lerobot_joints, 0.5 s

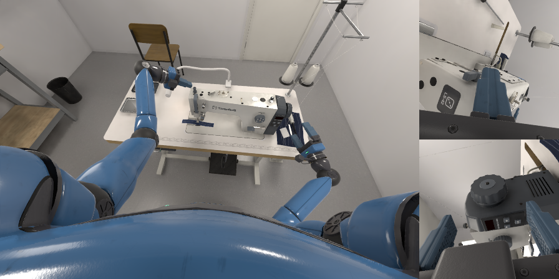R joints 45 -4 105 85 -64 13, 524 -381 158, 95 30 0, 0 1 -100, 94. L joints 13 43 69 56 -95 -157, 718 176 223, 32 -77 -55, 21 -51 84, 0. Torso joints 595. Camera 97 6 744, 50 5 -86, 10 -99 0
{"right_j1.pos": 45.3, "right_j2.pos": -4.3, "right_j3.pos": 105.3, "right_j4.pos": 84.5, "right_j5.pos": -63.5, "right_j6.pos": 12.6, "right_grip.pos": 100, "left_j1.pos": 13.3, "left_j2.pos": 43.1, "left_j3.pos": 69.2, "left_j4.pos": 56.1, "left_j5.pos": -95.0, "left_j6.pos": -156.7, "left_grip.pos": 0, "t1.pos": 595.0}

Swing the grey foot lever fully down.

{"right_j1.pos": 45.3, "right_j2.pos": -4.3, "right_j3.pos": 105.3, "right_j4.pos": 84.5, "right_j5.pos": -63.5, "right_j6.pos": 12.6, "right_grip.pos": 100, "left_j1.pos": 13.3, "left_j2.pos": 42.6, "left_j3.pos": 68.6, "left_j4.pos": 55.9, "left_j5.pos": -94.1, "left_j6.pos": -157.7, "left_grip.pos": 1, "t1.pos": 595.0}
